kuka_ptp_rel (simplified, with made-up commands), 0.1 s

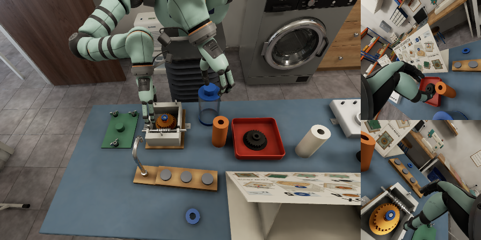R joints 67 48 -48 110 78 -110 101, 549 -136 137, 0 0 -100, 100 -3 0, 78, tips 12 -5 104, 18 84 105, 3 87 105. L joints 117 34 -90 80 119 -119 150, 578 52 252, 0 0 -100, -73 -68 0, 37, tips 12 -15 105, 18 -64 105, 3 -64 105. Torso joints 226. Base. Camera 940 8 601, -59 -9 -80, -2 99 -10

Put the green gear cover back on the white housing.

R: PTP_REL {A1 -2.39, A2 3.72, A3 1.91, A4 1.40, A5 0.20, A6 2.57, A7 -3.03}
R: GRIP(53.6)
R: SET_thumb({thumb_x 0.1, thumb_y 2.2, thumb_z -0.3})
R: SET_index({index_x -0.1, index_y -2.3, index_z -0.2})
R: SET_middle({middle_x 0.0, middle_y -3.2, middle_z -0.5})
L: GRIP(37.1)
